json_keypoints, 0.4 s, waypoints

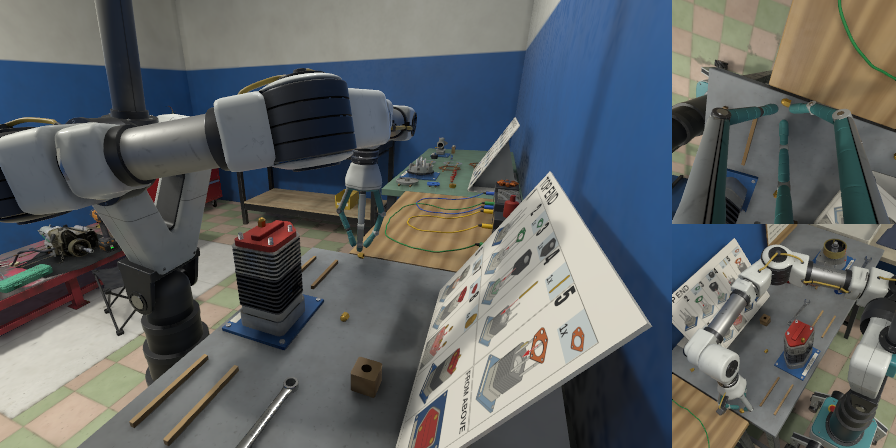R 363 271 42, -5 1 -100, 98 -21 -5, 20, tips 0 -17 199, 14 8 200, -14 8 199. Camera 611 -451 392, -37 86 -36, 92 39 -2
{"arm": {"points": [369.3, 269.5, 162.3, 343.7, 275.0, 43.4, 383.1, 266.4, 41.4], "thumb": [0.0, -17.0, 199.3], "index": [14.2, 7.9, 199.6], "middle": [-14.3, 8.0, 199.2]}}

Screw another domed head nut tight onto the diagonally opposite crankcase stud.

{"arm": {"points": [357.7, 279.6, 161.5, 334.1, 281.4, 41.6, 381.2, 278.0, 41.5], "thumb": [0.0, -20.1, 199.3], "index": [17.1, 9.8, 199.6], "middle": [-17.6, 9.8, 199.2]}}
